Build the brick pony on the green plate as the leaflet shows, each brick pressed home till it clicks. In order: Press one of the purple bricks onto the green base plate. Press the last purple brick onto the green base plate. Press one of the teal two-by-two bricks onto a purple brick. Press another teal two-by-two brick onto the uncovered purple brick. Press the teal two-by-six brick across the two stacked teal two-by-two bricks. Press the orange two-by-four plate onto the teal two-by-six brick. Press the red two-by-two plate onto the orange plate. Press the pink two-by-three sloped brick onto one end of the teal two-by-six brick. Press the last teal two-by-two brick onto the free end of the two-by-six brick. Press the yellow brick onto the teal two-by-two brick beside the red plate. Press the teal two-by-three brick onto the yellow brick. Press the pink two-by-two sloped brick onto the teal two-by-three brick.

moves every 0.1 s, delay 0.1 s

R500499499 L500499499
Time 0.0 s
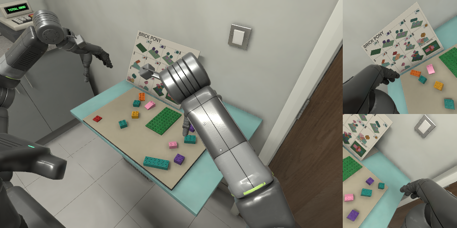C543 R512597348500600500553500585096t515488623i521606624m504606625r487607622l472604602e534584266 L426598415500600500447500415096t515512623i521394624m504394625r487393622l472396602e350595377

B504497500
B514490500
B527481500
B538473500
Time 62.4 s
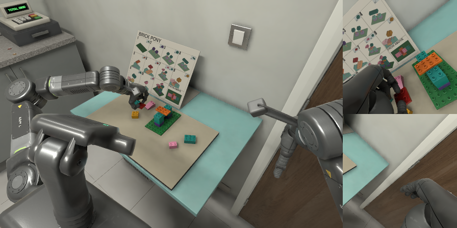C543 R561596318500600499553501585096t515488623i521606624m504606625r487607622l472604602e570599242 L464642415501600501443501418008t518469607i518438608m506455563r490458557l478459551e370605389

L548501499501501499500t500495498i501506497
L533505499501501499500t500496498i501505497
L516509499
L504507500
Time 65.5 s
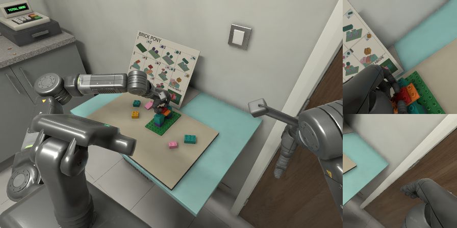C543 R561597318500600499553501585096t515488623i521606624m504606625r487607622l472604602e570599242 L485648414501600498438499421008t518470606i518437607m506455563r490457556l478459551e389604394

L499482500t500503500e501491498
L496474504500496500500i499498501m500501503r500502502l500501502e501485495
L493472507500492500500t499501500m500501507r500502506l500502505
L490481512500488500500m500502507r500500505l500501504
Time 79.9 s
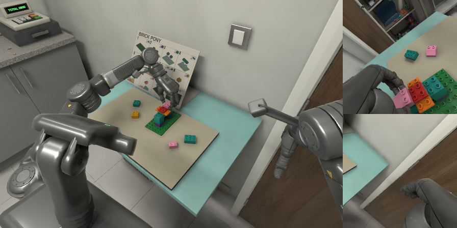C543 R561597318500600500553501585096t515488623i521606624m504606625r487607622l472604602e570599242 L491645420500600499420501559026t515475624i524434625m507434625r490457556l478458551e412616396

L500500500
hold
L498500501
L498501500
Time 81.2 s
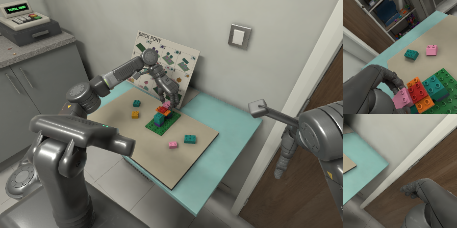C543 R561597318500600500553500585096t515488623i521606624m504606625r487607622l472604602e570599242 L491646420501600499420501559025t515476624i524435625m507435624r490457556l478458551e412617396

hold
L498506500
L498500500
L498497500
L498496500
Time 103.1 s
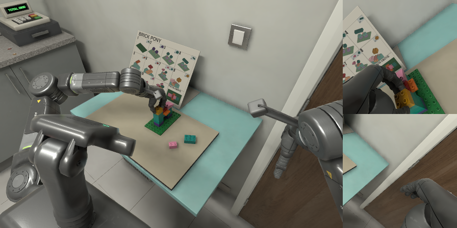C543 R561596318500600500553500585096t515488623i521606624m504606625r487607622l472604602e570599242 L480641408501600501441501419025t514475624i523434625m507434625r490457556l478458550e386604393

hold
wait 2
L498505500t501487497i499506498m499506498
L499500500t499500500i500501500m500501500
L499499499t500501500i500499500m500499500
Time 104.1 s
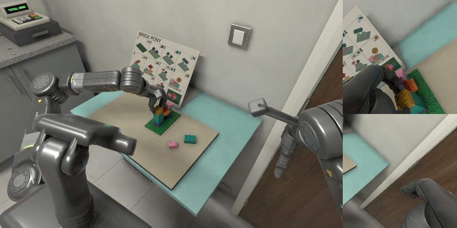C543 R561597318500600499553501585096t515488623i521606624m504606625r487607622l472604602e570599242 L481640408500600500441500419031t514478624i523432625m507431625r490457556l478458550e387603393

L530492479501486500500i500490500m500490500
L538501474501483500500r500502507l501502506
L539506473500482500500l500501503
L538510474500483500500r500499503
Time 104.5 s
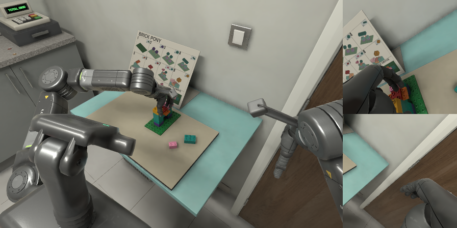C543 R561596318500600500553500585096t515488623i521606624m504606625r487607622l472604602e570599242 L491636400500600500455501411047t515485624i523422625m507422625r490459560l478460554e401596392

L537514474500483500500i500499500r500500502l500500502e556493490
L536521475500483500500r500500502
L532526477500485500500
L523531483500489500500r500501501l501500502
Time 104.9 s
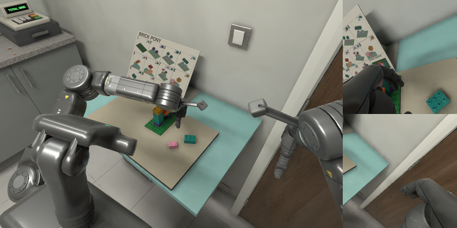C543 R561597318500600499553501585096t515488623i521606624m504606625r487607622l472604602e570599242 L506642389500600500478500402049t515486624i523421625m507421625r490459564l478460557e423594387

L512531490500494499500r500501501
L504526496500497499500
L500518499
L499508499
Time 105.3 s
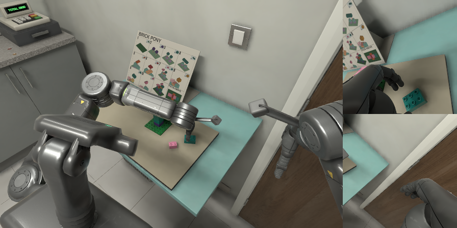C543 R561597318500600500553501585096t515488623i521606624m504606625r487607622l472604602e570599242 L512654384500600500489500401050t515486624i523421625m507421625r490460566l479461559e434599385

hold
hold
hold
hold
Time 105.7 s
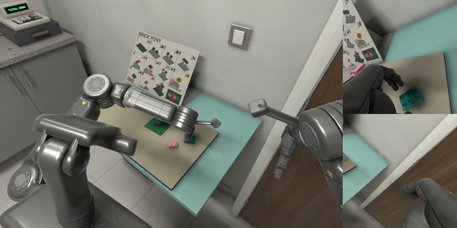C543 R561596318500600500553500585096t515488623i521606624m504606625r487607622l472604602e570599242 L512656383500600500489500401050t515486624i523421625m507421625r490460566l479461559e435600385

L499506500t500495500i500505500m500504500e502500499
L499512500
L499512500t500495500m500504500
L499508500t500496500i500504500m500504500
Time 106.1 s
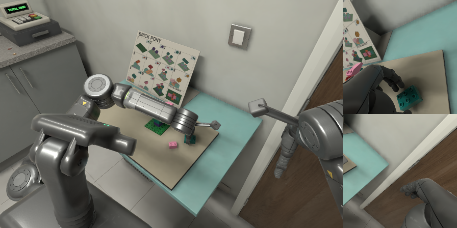C543 R561596318500600500553500585096t515488623i521606624m504606625r487607622l472604602e570599242 L512660383500600500489500401042t515482624i523425625m507424625r490460566l479461559e435600385

L499503500t500497500i500504500m500504500
L499501500t500497500i500504500m500504500
Lt500497500i500504500m500504500
Lt500497500i500504500m500504500
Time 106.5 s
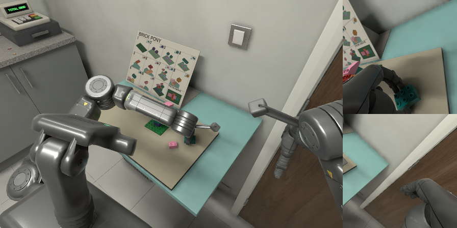C543 R561597318500600500553501585096t515488623i521606624m504606625r487607622l472604602e570599242 L513661384500600500489500401034t515478624i523429625m507429625r490460566l479461559e435602386

Lt500497500i500504500m500504500
L499497500t500497500i500504500m500504500
L498488500500501500500t499500500i500499500m500499500
L497477500500503500500t500490498i500504499m500503499r500500499l500500499
L494469502500509500500t502479495i499509498m499508497r500500497l500500497
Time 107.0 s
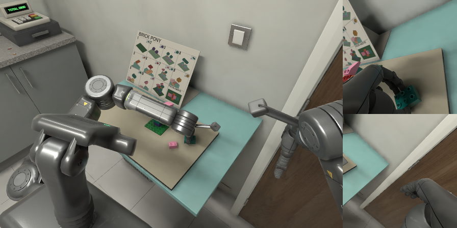C543 R561597318500600500553501585096t515488623i521606624m504606625r487607622l472604602e570599242 L513660384500600500488500401029t515477624i524433625m507433625r490460566l479461559e435601386

L490466505500515500500t503474491i498513496m499512495
L488470507500519500500t503476492m499512495r500500497
L487476507500520500500t503475492i498515496m500514495r500500497l501499498e470491505
L488482507500520500500l501499498
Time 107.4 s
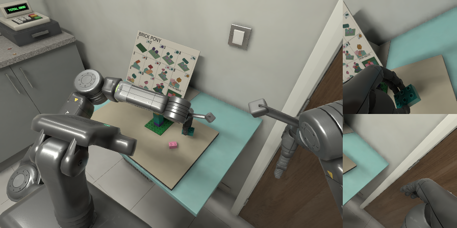C543 R561596318500600500553500585096t515488623i521606624m504606625r487607622l472604602e570599242 L510648386500600500471500404026t515474624i523433625m506433624r490460563l479460556e427597387

L488484507500520500500t502475492r500500497l500499498
L487486506500520500500i499514496r500500497l500500498
L487488506500519499500
L487489507500519499500r500499498l500499498
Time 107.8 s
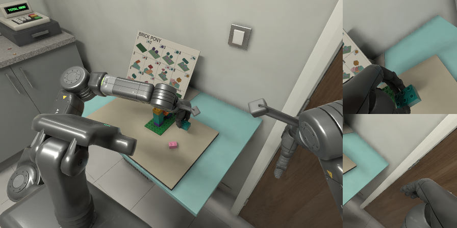C543 R561597318500600500553501585096t515488623i521606624m504606625r487607622l472604602e570599242 L506641389500600500446500416026t515474624i524434625m507433625r490460559l479459554e415596390

L488489507500520500500
L488490507500520500500
L488491507500520500500r499499499l500499499
L487492507499520500500
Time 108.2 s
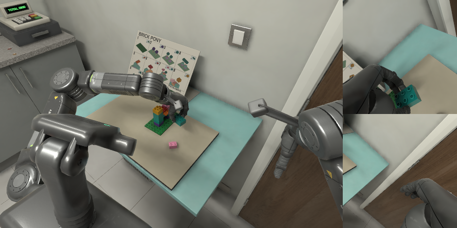C543 R561597318500600500553501585096t515488623i521606624m504606625r487607622l472604602e570599242 L501637392500600500425500434026t515474624i524434625m507433625r491459558l479458552e405599393

L487492507499520500500e483508502
L487492507500520500500t503474491r500499499e483507501
L488493507500520500500
L488493507500519499500
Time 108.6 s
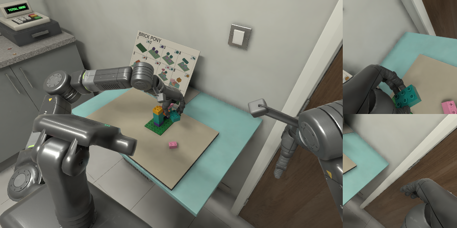C543 R561597318500600499553501585096t515488623i521606624m504606625r487607622l472604602e570599242 L497635395500600500409500458026t515474624i524434625m507433625r490458557l478458551e398603394

L488495506500520499500
L487494507500520500500
L487495506500520500500
L488495507500520500500
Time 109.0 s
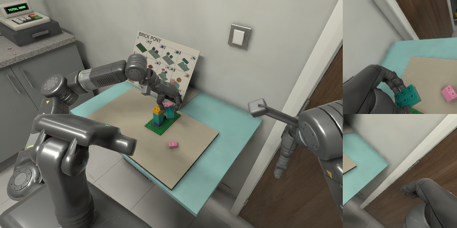C543 R561597318500600500553500585096t515488623i521606624m504606625r487607622l472604602e570599242 L492633398500600499401500484026t515474624i524434625m507433625r490458556l478458551e393607395

L488496507500520500500
L488495507500520500500e501504501
L488496506500520500500
L488496506501520500500
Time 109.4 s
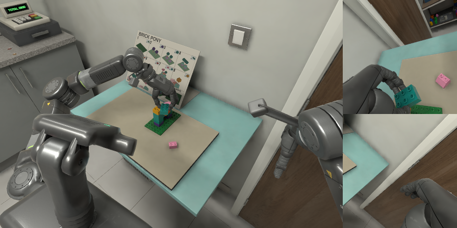C543 R561597318500600500553501585096t515488623i521606624m504606625r487607622l472604602e570599242 L488631401500600499401500512026t515474624i524434625m507433625r490458556l478458551e393611396

L488498506501520500500
L488498507500520500500
L488499507500519500500
L488500506500518500500
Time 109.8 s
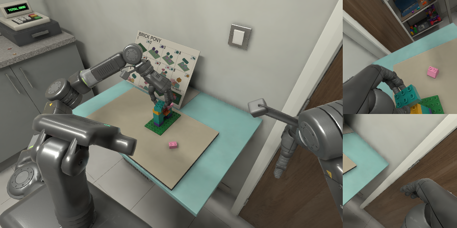C543 R561597318500600500553501585096t515488623i521606624m504606625r487607622l472604602e570599242 L484630405500600500408500539026t515474624i524434625m507433625r490458556l478458551e395613397

L489502505500517500500
L492505503500512500500
L496507502500506501500
L498506500500502501500
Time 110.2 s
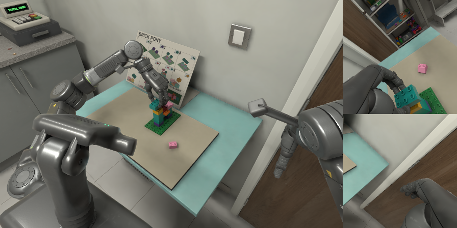C543 R561597318500600500553501585096t515488623i521606624m504606625r487607622l472604602e570599242 L480631407501600500419501558026t515474624i524434625m507433625r490458556l478458551e398615397

hold
L499500499t504474491r500499499
hold
hold
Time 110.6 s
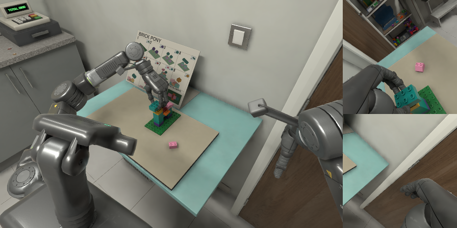C543 R561597318500600500553501585096t515488623i521606624m504606625r487607622l472604602e570599242 L480633407500600500420500560026t516474624i524434625m507433625r490458556l478458551e398615397

L500501500499499500500
L500503500498499500500
L500503500498499500500
L499502499
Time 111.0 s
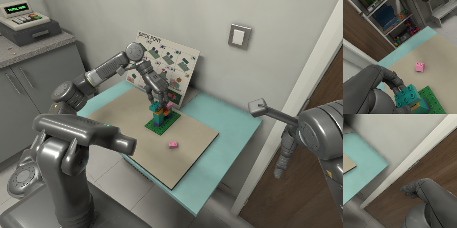C543 R561597318500600500553501585096t515488623i521606624m504606625r487607622l472604602e570599242 L480634407499600498419500559026t517474624i524434625m507434625r490457556l478458551e398616397

Le498498499
L498500498
L499499499
L500500500
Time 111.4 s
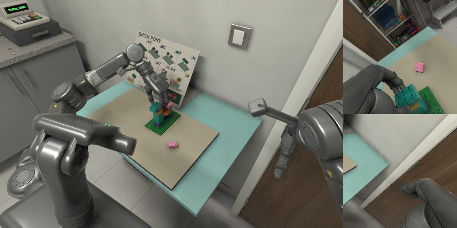C543 R561596318500600500553500585096t515488623i521606624m504606625r487607622l472604602e570599242 L480635407499600497419501559026t517474624i524434625m507434625r490457556l478458551e398615397

L500500501
L499500501
L498501500
L498502499
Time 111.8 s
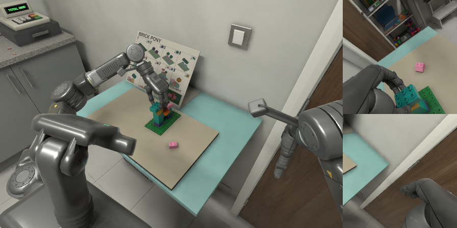C543 R561597318500600500553501585096t515488623i521606624m504606625r487607622l472604602e570599242 L480635407499600497419501559026t517474624i524434626m507434625r490457556l478458551e398616397

L499505499
L499508499
L498511499
L498513500
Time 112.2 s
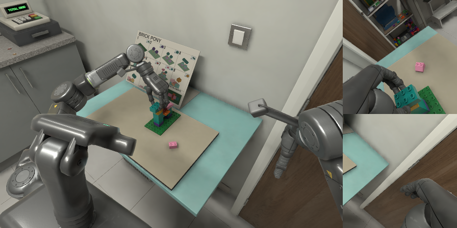C543 R561596318500600500553500585096t515488623i521606624m504606625r487607622l472604602e570599242 L480635407500600498419501559026t516475624i524434625m507434625r490457556l478458551e398616397

L499512500t503474492m499512496
hold
hold
L498505500t501486497i499506498m499506498
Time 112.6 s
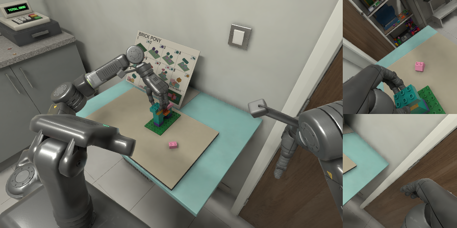C543 R561597318500600500553500585096t515488623i521606624m504606625r487607622l472604602e570599242 L480636407500600498419502559025t515475624i524434625m507434624r490457556l478458551e397617397

L498500500t501500500i500501500m500501500
L498499500t500501500i500499500m500499500
L498498500t500501500i500499500m500499500
L498488499t500501500i500498500m500498500
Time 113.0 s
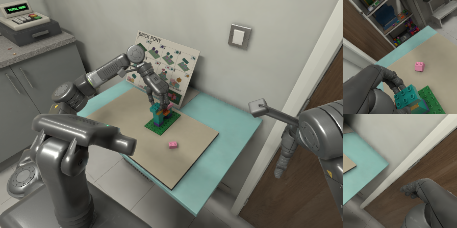C543 R561597318500600499553501585096t515488623i521606624m504606625r487607622l472604602e570599242 L480636407499600497419501559029t516477624i524433625m507432625r490457556l478458551e398617397

L499475498500499499500t500502500i500498500m500498500
L503468493500496499500t500508500i500491500m500491500r500501504l500502502
L506470486500491500500t499508500i500490500m500490500r500501503l500501503e500482497
L510483479501486500500r500502507l501502505
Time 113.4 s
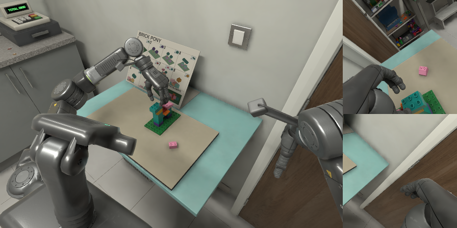C543 R561596318500600500553500585096t515488623i521606624m504606625r487607622l472604602e570599242 L481627406500600497417501556040t516482624i524427625m507426625r490458557l478459552e399613397

L512497475501483500500i499496500r500501504l500501503
L514508473501482500500
L514511473500481500500r500500502l501501503
L514515472500481500500l501501503
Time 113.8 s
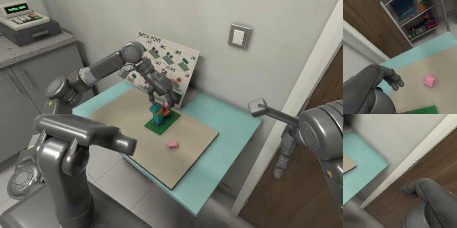C543 R561596318500600500553500585096t515488623i521606624m504606625r487607622l472604602e570599242 L486626396500600499406500535049t515486624i524421625m507421625r490459562l478460556e395610396

L514517472500481500500r500500502
L514522473501481500500m499500501r500500502l500500502e496494498
L514526474501481500500l500500501
L513533474500482500500
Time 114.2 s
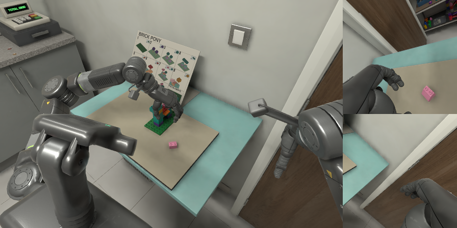C543 R561596318500600500553501585096t515488623i521606624m504606625r487607622l472604602e570599242 L491634385500600500400500509050t515486624i523421625m506421625r490459565l479461559e393609396

L511539477500484499500
L508540483500489499500
L504536490500493500500
L501527495
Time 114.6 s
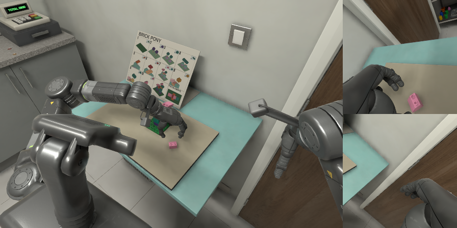C543 R561597318500600500553501585096t515488623i521606624m504606625r487607622l472604602e570599242 L495650376500600500400500490050t515486624i523421625m506421626r490459565l479461560e395610396

L500518498e501504501
L499508499e500501500
hold
hold
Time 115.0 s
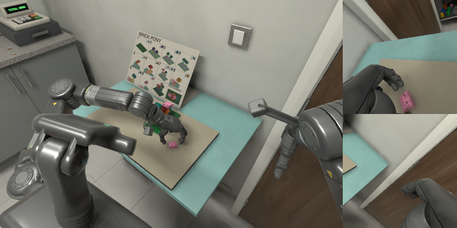C543 R561596318500600500553500585096t515488623i521606624m504606625r487607622l472604602e570599242 L496656375500600500401500488050t515486624i523421625m506421626r490459565l479461560e396612397

hold
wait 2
L499507500t500495501i500505500m500506500
L500514501
L500515501t500495500i500505500m500506500
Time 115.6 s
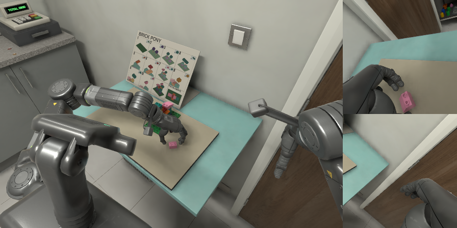C543 R561597318500600500553501585096t515488623i521606624m504606625r487607622l472604602e570599242 L496657376500600500401500488048t515485624i523422625m506422626r490459565l479461560e396613397

L500509500t500495500i500505500m500506500
L499504499t500495500i500505500m500506500
Lt500495500i500505500m500506500
Lt500495500i500505500m500506500
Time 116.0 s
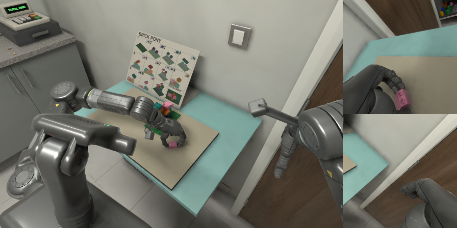C543 R561597318500600500553501585096t515488623i521606624m504606625r487607622l472604602e570599242 L496662376500600500401500488033t515478625i523429626m506431626r490459565l479461560e397615397

Lt500499500i500505500m500501500
Li500506500m500500499
L498498500t500492498i500503499m500505498
L498490500t502480495i499506498m500510497r500500498l500499498
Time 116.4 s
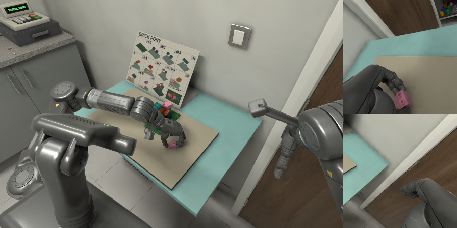C543 R561597318500600500553501585096t515488623i521606624m504606625r487607622l472604602e570599242 L496662376500600500401500488029t515478625i524433626m506433626r490459565l479461560e397615397

L498478501t503471491i498510496m500513495r500500497l501500497
L497464504500503499500t503471490i498512496m499514494l501500497
L494455509500507499500i499513496m499515494r500500497l501499497
L491452516500511500500r500500497l501500498e493484496
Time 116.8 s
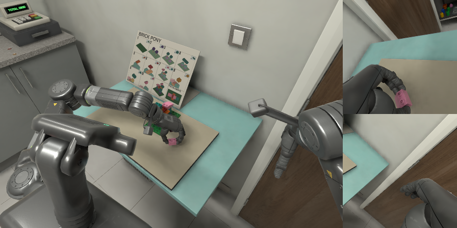C543 R561597318500600500553501585096t515488623i521606624m504606625r487607622l472604602e570599242 L496655377500600500401500489026t515475624i523433625m506434626r490459563l479461557e396612397

L488455520500514500500l500500498e493490497
L487461524500516500500r500500497l500500498e496497499
L485468525500517500500e500500500
L485473526500518500500r500499497l500499498e501500500
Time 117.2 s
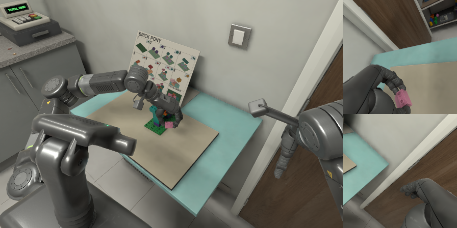C543 R561597318500600500553500585096t515488623i521606624m504606625r487607622l472604602e570599242 L492637384500600500400500507026t515474624i524433625m506434626r490459560l479460554e393608396

L485477526500519500500
L485482526500519500500
L485484527500519500500r499499499l500499499
L485487527500518500500
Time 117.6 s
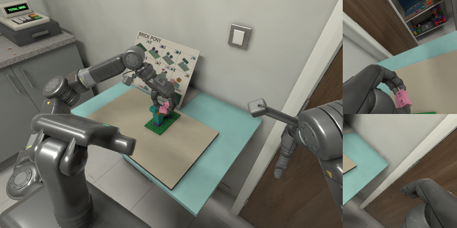C543 R561596318500600500553500585096t515488623i521606624m504606625r487607622l472604602e570599242 L487628395500600500405500533026t515474624i524433625m506434626r491459557l479459552e395609396

L485491526501518500500
L486498523501516500500
L489505519501514500500
L493512511
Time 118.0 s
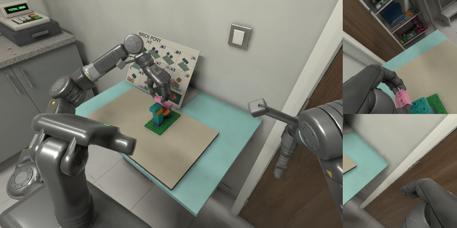C543 R561597318500600500553501585096t515488623i521606624m504606625r487607622l472604602e570599242 L482624406500600500416501555026t515474624i524433625m506434626r490458557l478459552e400609396

L497514504500503501500
L498510500
hold
L499500499
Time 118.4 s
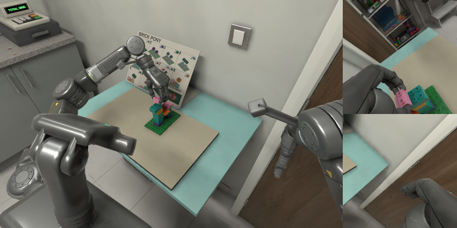C543 R561597318500600500553501585096t515488623i521606624m504606625r487607622l472604602e570599242 L481629410500600500421500561026t515474624i524433625m506434626r490458557l478459552e401612397

hold
hold
L499500500501501499500
L500501500501502498500
L500501499
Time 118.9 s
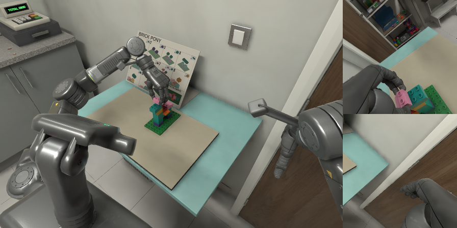C543 R561597318500600500553501585096t515488623i521606624m504606625r487607622l472604602e570599242 L481630410500600500421500561026t515474624i524433625m506434626r490458557l478459552e401612397

L500501499500502498500
L499501499
L499501499
hold
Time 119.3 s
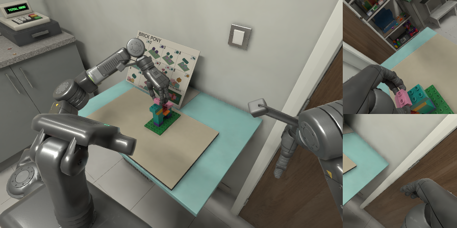C543 R561597318500600500553501585096t515488623i521606624m504606625r487607622l472604602e570599242 L481631410502600500422502563026t515474624i524433625m506434626r490458557l478459552e401613397

L498500499
L499500499
L500500500
hold
L498500501
L498500500
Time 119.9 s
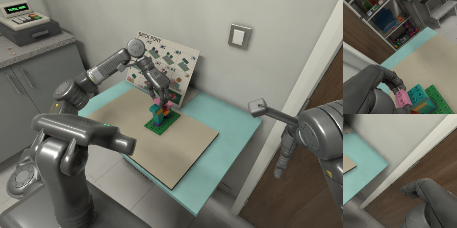C543 R561597318500600500553501585096t515488623i521606624m504606625r487607622l472604602e570599242 L482631410502600500422501563026t515474624i524433625m506434626r490458557l478459552e401614397

L498501499
L499505499e498500500
L498508499
L498511499
